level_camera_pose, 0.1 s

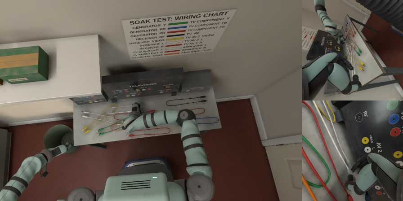R -64 1193 289, 38 91 15, -22 -7 97, 3, tips 14 26 90, 16 46 92, 5 38 54. L -458 1094 64, -16 91 37, -91 0 -41, 9, tips 15 -24 91, 15 -55 91, 5 -36 62. Base. Camera 1218, 0 96 28, 100 0 0
R484798322538591515478493597003t500500500i500500500m500500500 L385774266484591537409500459009t500500500i500500500m500500500 B500500500

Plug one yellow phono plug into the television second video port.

R490798323539591513482494598000t501504499i501495498 L386774266484591537409500459009
